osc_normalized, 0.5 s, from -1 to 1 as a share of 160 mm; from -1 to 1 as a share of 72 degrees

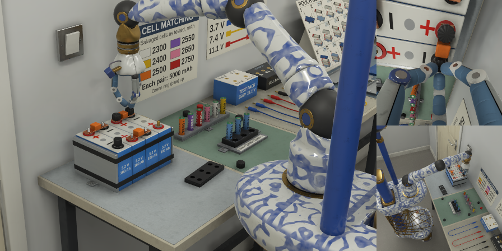R 647 18 159, 0 0 -100, 94 -34 0, 6, tips 0 -11 147, 10 6 147, -9 6 147. Base. Camera -502 1179 853, 57 -71 -43, -77 -63 2

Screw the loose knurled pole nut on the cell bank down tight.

[0.002, 0.002, -0.003, -0.003, 0.001, 0.767, 0.92, 0.000, 0.000, 0.000, 0.000, 0.000, 0.000, 0.000, 0.000, 0.000, 0.000, 0.000, 0.000]
